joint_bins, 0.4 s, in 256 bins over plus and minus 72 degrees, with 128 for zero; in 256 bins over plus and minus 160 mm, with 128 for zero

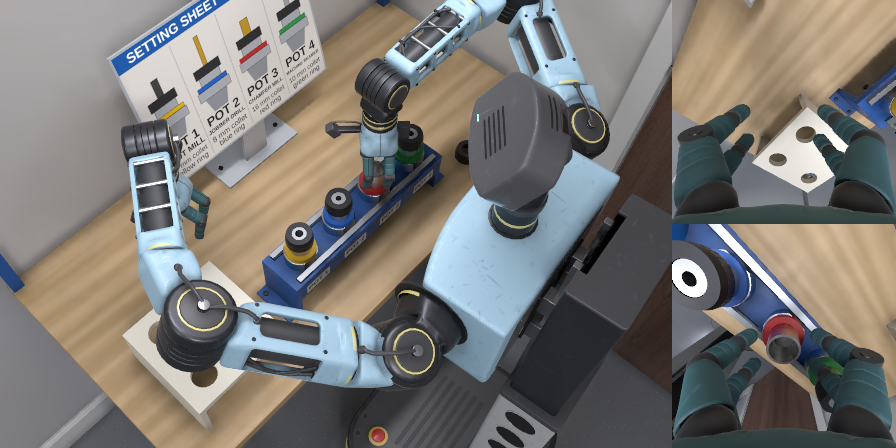R joints 112 40 -100 126 106 -84 132, 349 -93 176, 0 0 -100, 65 -76 0, 54, tips 19 -35 131, 19 35 131, -19 36 131, -19 -35 131. L joints 116 41 -112 83 -71 87 -108, 537 230 202, 0 0 -100, -83 -56 0, 70, tips 19 43 131, 19 -43 131, -19 -43 131, -19 43 131. Torso joints 632. Base. Camera -91 585 1301, 32 -41 -86, -78 -62 0

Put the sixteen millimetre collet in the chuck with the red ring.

138 156 133 138 138 114 114 135 128 128 128 128 127 128 128 126 128 128 129 128 128 128 128 128 128 128 128 159 128 128 128 128 128 128 128 128 128 128 128 128 128 128 128 128
